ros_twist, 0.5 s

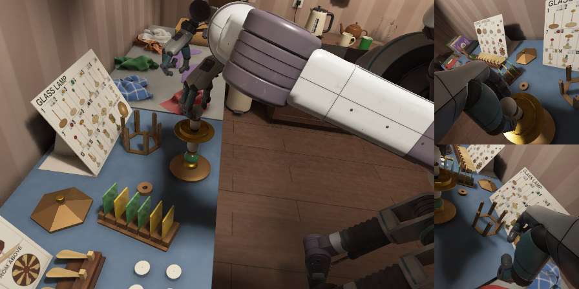R 775 -491 967, -4 3 -100, 71 70 0, 16, tips 24 33 134, 25 83 136, 9 54 93. L 659 -189 1008, -1 -4 -100, -54 -84 4, 45, tips 22 -25 153, 33 -91 155, 9 -91 155. Base. Camera 618 588 1481, -4 -79 -61, -99 -6 14

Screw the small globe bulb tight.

right_twist: {linear: {x: 0.000, y: 0.000, z: 0.000}, angular: {x: 0.00, y: 0.00, z: 0.00}}
right_gripper: {position: 0.016}
right_thumb: {thumb_x: 0.000, thumb_y: 0.000, thumb_z: 0.000}
right_index: {index_x: 0.000, index_y: 0.000, index_z: 0.000}
right_middle: {middle_x: 0.000, middle_y: 0.000, middle_z: 0.000}
left_twist: {linear: {x: 0.001, y: -0.001, z: 0.000}, angular: {x: 0.00, y: 0.00, z: -0.04}}
left_gripper: {position: 0.022}
left_thumb: {thumb_x: -0.001, thumb_y: -0.013, thumb_z: 0.000}
left_index: {index_x: 0.000, index_y: 0.018, index_z: 0.000}
left_middle: {middle_x: 0.000, middle_y: 0.019, middle_z: 0.000}
cmd_vel: {linear: {x: 0.000, y: 0.000}, angular: {z: 0.000}}
